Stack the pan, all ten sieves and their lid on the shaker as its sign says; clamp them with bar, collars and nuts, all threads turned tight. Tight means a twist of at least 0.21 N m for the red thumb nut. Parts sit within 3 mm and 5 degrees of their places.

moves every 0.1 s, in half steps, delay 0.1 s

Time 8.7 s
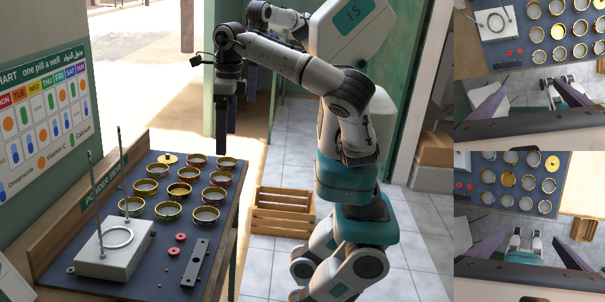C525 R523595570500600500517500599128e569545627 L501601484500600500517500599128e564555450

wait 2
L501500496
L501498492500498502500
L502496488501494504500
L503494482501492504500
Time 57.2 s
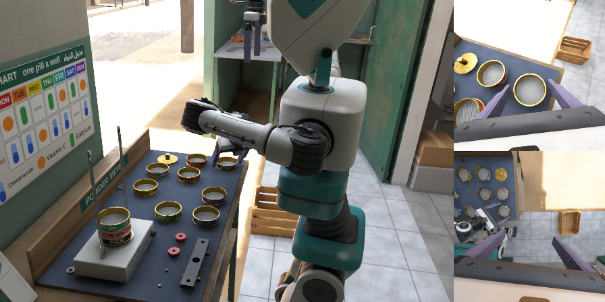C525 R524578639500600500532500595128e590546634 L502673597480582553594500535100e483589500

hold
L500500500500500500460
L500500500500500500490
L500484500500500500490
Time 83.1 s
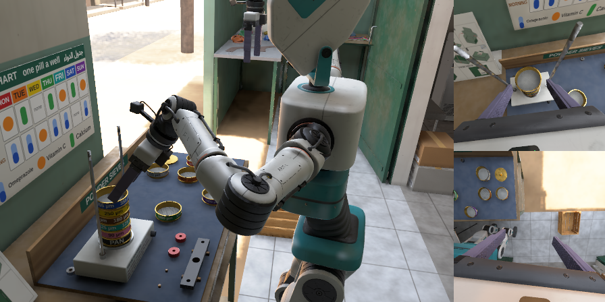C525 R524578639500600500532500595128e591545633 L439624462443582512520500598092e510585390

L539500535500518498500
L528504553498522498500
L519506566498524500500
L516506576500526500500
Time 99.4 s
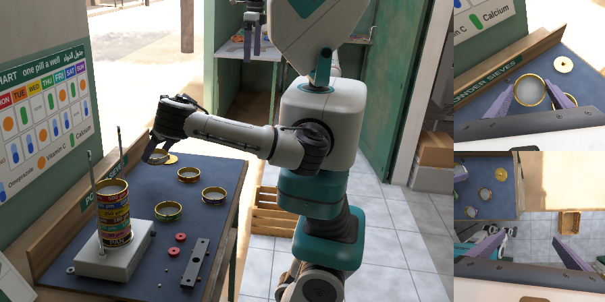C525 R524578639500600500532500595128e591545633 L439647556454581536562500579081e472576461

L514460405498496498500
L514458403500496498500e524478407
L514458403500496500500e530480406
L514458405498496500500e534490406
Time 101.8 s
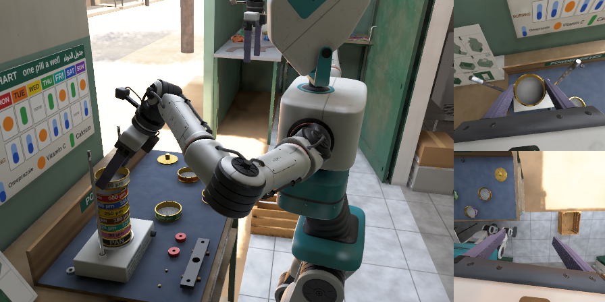C525 R524578639500600500532500595128e591545633 L430617463444582510517500599081e506580394

hold
hold
hold
hold
L502506500
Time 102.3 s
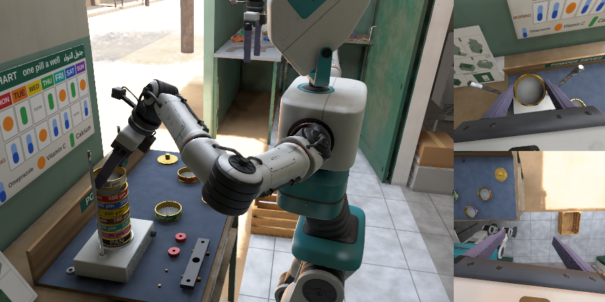C525 R524578639500600500532500595128e591545633 L427617463444582510517500599081e505579395

L502516500
L500520500
L500518500
L500510500
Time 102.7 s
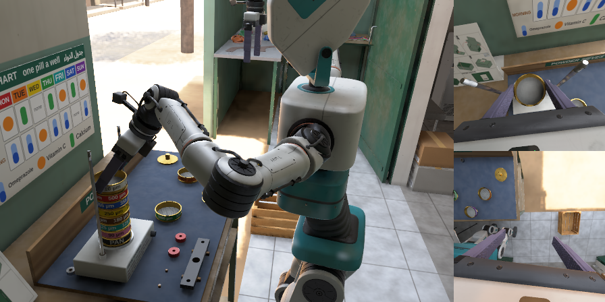C525 R524578639500600500532500595128e591545633 L428620463444582510517500599081e505580394

hold
hold
L500500500500500500511
hold
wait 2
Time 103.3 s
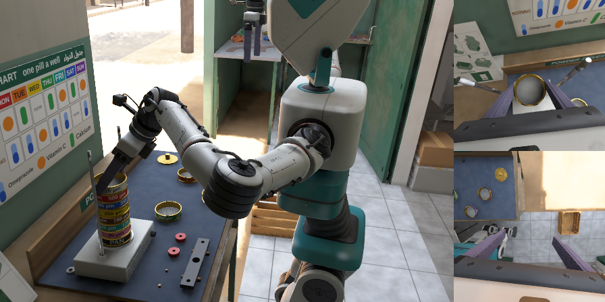C525 R524578639500600500532500595128e591545633 L428621463444582510517500599081e505580394

hold
hold
L509490497
L521472495
L533462495
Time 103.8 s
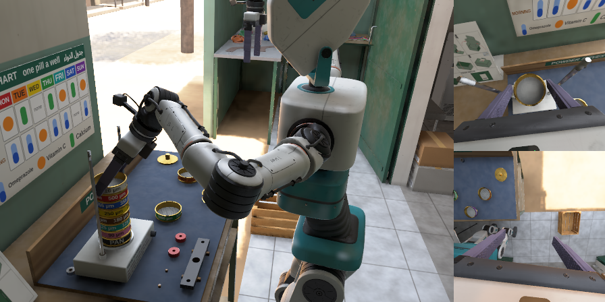C525 R524578639500600500532500595128e591545633 L428620463444582510517500599092e505581394

L546466493500502500500
L552476494500506500500
L555490501498510500500
L548498518498514500500
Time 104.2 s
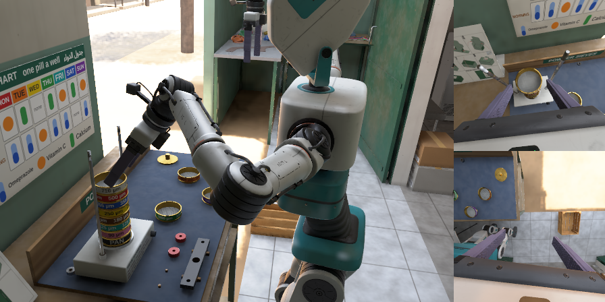C525 R524578639500600500532500595128e591545633 L437613462443582511519500598092e509582391

L536502539500518498500
L527504555500524498500
L521506566500526500500
L518512576500528500500e477476518
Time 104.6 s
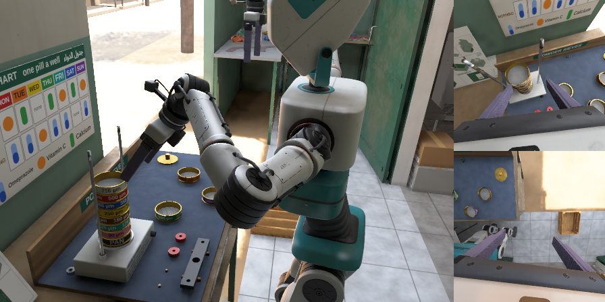C525 R524578639500600500532500595128e591545633 L446613469446582518532500595092e510582391

L518522586500532500500e472474524
L520542587500532500500e469482525
L525566579500530498500e472494520
L525582567502528500500
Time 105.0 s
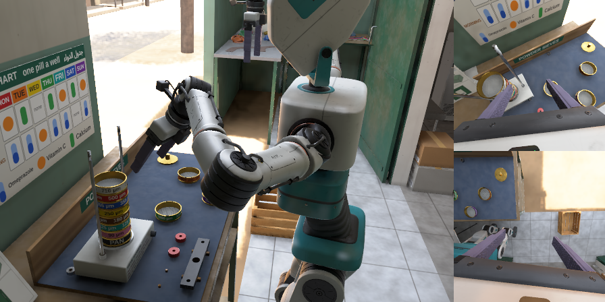C525 R524578639500600500532500595128e591545633 L450618487451582529552501585092e503577396

L525592555502524500500
L525596547502522500500
L523598544500520500500
L521600542500518500500e468516523
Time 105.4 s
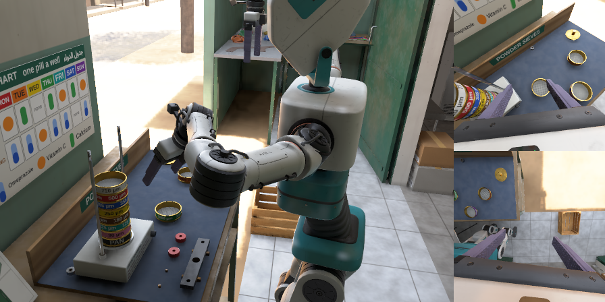C525 R524578639500600500532500595128e591545633 L455637500457582538567500574092e498580400

L518600538502516500500
L512590526502510500500
L506576515500506500500
L501550508
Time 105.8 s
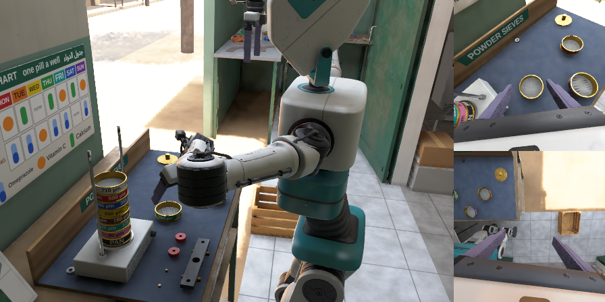C525 R524578639500600500532500595128e591545633 L459659508462582543575500566092e490585406

L499522504
hold
hold
hold
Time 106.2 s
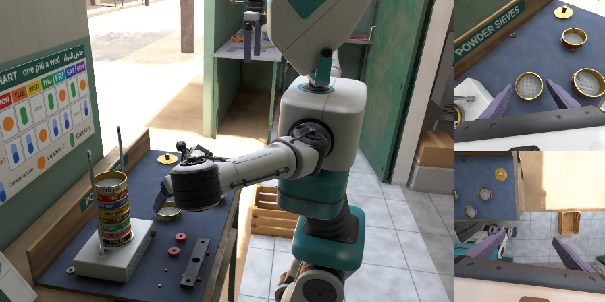C525 R524578639500600500532500595128e591545633 L459665509463582544576500565092e488588408

hold
L493514505500500500508
L486530512
L484536513
L486532512
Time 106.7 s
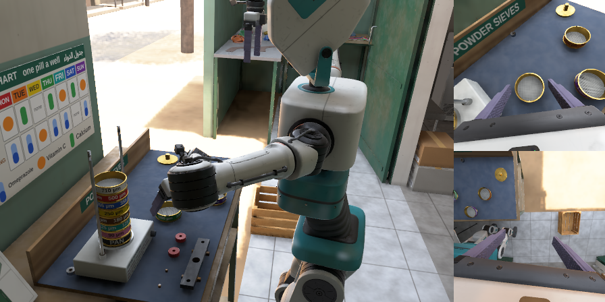C525 R524578639500600500532500595128e591545633 L457670510463582543576500565100e487589410

L493520507
hold
hold
hold
L500500500500500500460
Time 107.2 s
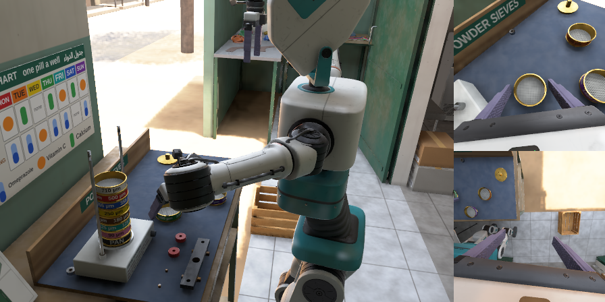C525 R524578639500600500532500595128e591545633 L456673512463582544576500565100e485591412

L500500500500500500460
L500500500500500500460
L500500500500500500460
L500500500500500500490
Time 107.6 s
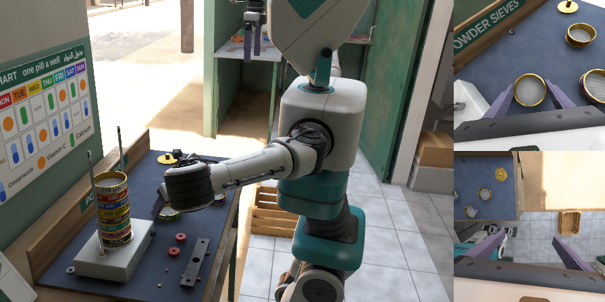C525 R524578639500600500532500595128e591545633 L456673512463582544576500565082e485591412

L500500500500500500490
L500484500500500500490e500484500
Re500500500 L500458500
L498432498500498500500
L498414489500496500500e519462483
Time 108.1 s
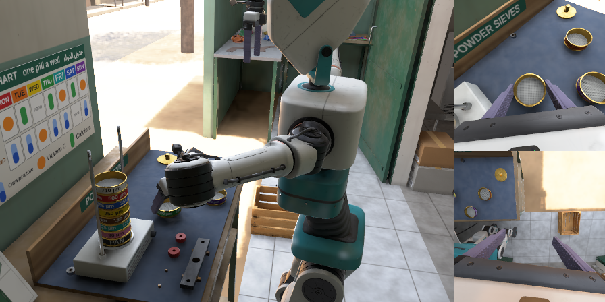C525 R524579639500600500532500595128e591545634 L456667512463582543576500565082e485588412

L493404479500492500500e527456474
L491404468500488500500e534464467
L490408462500486500500
L489408458500486500500
